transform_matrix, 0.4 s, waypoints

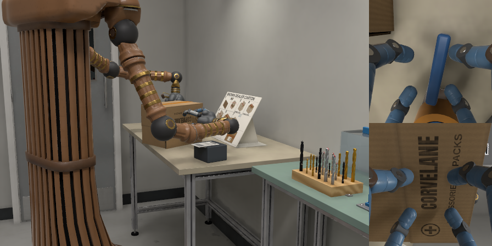R 543 -208 145, 2 100 0, 71 -2 71, 70, tips 0 -45 179, 44 0 179, 0 45 179, -44 0 179. L 746 117 82, -22 -16 -96, -70 71 4, 73, tips 0 47 179, 43 0 179, -2 -45 179, -43 0 179. Base. Camera -989 -1643 467, 71 68 -16, 69 -72 0
right matrix: -0.705 0.709 0.024 0.543 0.018 -0.016 1.000 -0.208 0.709 0.705 -0.001 0.145; gripper: 0.070; thumb: 0.000 -0.045 0.179; index: 0.044 0.000 0.179; middle: 0.000 0.045 0.179; ring: -0.044 0.000 0.179
left matrix: -0.682 -0.699 -0.217 0.746 -0.682 0.714 -0.158 0.117 0.265 0.040 -0.963 0.082; gripper: 0.073; thumb: 0.000 0.047 0.179; index: 0.043 0.000 0.179; middle: -0.002 -0.045 0.179; ring: -0.043 0.000 0.179
base: 0.000 0.000 0.000

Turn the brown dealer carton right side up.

right matrix: -0.705 0.709 0.024 0.543 0.018 -0.016 1.000 -0.207 0.709 0.705 -0.001 0.145; index: 0.045 0.000 0.179; ring: -0.045 0.000 0.179
left matrix: -0.666 -0.718 -0.203 0.691 -0.541 0.652 -0.531 0.105 0.514 -0.244 -0.822 0.104; gripper: 0.070; thumb: 0.000 0.045 0.179; index: 0.045 0.000 0.179; middle: 0.000 -0.045 0.179; ring: -0.045 0.000 0.179
